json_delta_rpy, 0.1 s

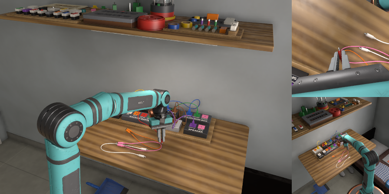R 624 -59 60, -12 -16 -98, -79 61 0, 10. Base. Camera -248 -594 864, 71 52 -48, 59 -81 1

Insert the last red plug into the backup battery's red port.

{"arm": {"position": {"x": 0.9, "y": 8.9, "z": 6.2}, "rotation": {"roll": 0.9, "pitch": -1.2, "yaw": -8.6}, "grip": 0.07}}
